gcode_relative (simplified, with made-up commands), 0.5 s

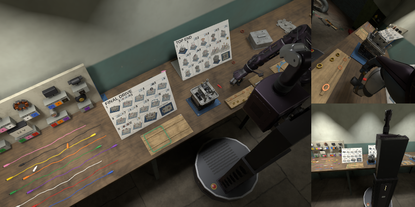R 352 -179 98, 1 3 -100, 17 98 3, 39, tips 13 13 104, 20 62 105, 5 67 105, -9 35 47, -18 35 43. Base. Camera -154 648 1407, 44 -20 -88, -49 -87 -5

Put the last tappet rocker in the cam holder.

G91 G1 X1.0 Y47.5 Z56.5 A-0.6 B0.2 C21.7 S23.9
